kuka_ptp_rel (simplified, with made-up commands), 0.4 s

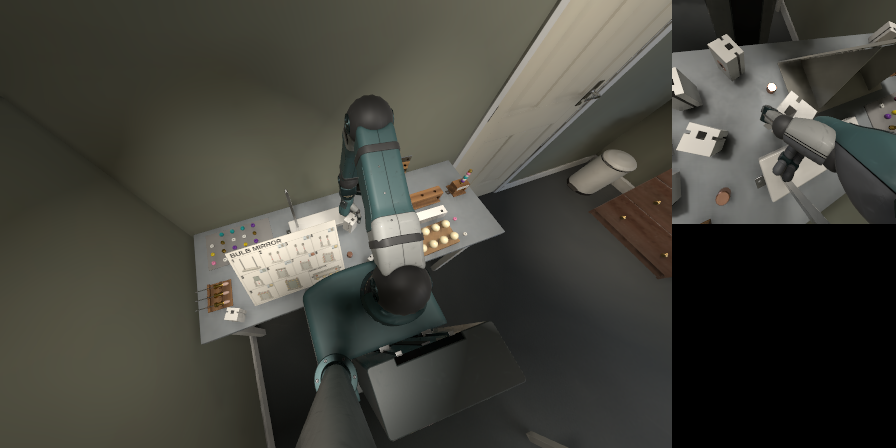R joints 7 60 105 14 -127, 499 -90 146, 30 -52 -80, -39 69 -60, 0, tips 82 72 80, 20 39 113, 5 40 110. Torso joints 875. Base. Head -18 62. Camera 1 153 1028, 45 -14 -88, -31 -95 0

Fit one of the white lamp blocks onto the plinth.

PTP_REL {A1 2.33, A2 -3.85, A3 1.14, A4 2.46, A5 14.10}
GRIP(0.5)
